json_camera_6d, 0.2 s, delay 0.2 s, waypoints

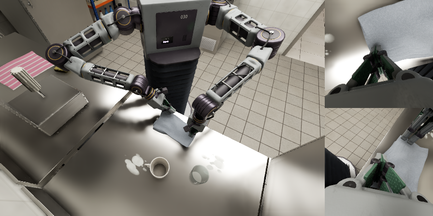R 45 17 807, 68 55 49, -24 79 -56, 0. L 159 125 748, -2 57 82, -83 -47 31, 0. Camera 705, 2 -57 -82
{"right": {"position": [0.045, 0.017, 0.807], "rotation": [0.697, -0.264, -0.667, -0.238, 0.791, -0.563], "gripper": 0.000}, "left": {"position": [0.159, 0.125, 0.748], "rotation": [-0.565, 0.671, -0.481, -0.825, -0.472, 0.310], "gripper": 0.000}}

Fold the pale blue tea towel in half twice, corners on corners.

{"right": {"position": [0.044, 0.011, 0.800], "rotation": [0.697, -0.273, -0.663, -0.228, 0.792, -0.567], "gripper": 0.000}, "left": {"position": [0.158, 0.126, 0.751], "rotation": [-0.565, 0.671, -0.481, -0.825, -0.472, 0.310], "gripper": 0.000}}
